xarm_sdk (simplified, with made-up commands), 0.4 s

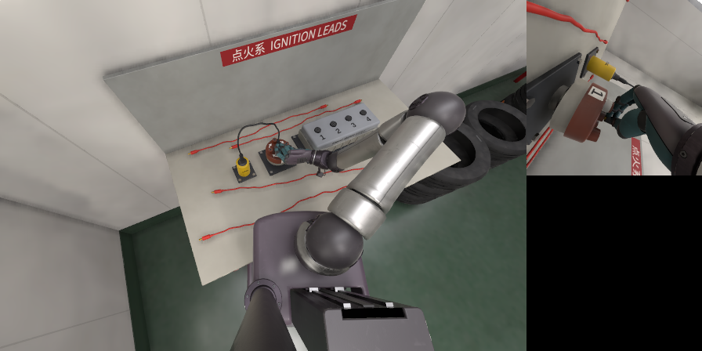R 477 71 125, 81 56 -16, -56 83 6, 0, tips 9 44 121, 24 53 125, 7 58 126, -11 43 56, -22 42 51. Base. Camera 2 151 836, 43 -1 -90, -2 -100 0
arm.set_servo_cartesian([476.6, 70.7, 124.7, 159.1, 80.2, -166.8])
arm.set_gripper_position(0)
arm.move_thumb(8.9, 43.7, 120.9)
arm.move_index(23.8, 53.2, 124.9)
arm.move_middle(6.5, 58.0, 126.0)
arm.move_ring(-10.5, 42.8, 55.9)
arm.move_little(-22.0, 41.8, 51.3)
base.move(0.0, 0.0, 0.0)

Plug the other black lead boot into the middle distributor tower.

arm.set_servo_cartesian([481.2, 72.5, 130.6, 167.8, 81.2, -158.1])
arm.move_thumb(18.7, 66.3, 110.8)
arm.move_index(20.6, 39.2, 118.8)
arm.move_middle(5.1, 41.8, 117.3)
arm.move_ring(-10.5, 41.7, 58.4)
arm.move_little(-21.0, 40.8, 52.3)
base.move(0.0, -0.1, 0.0)
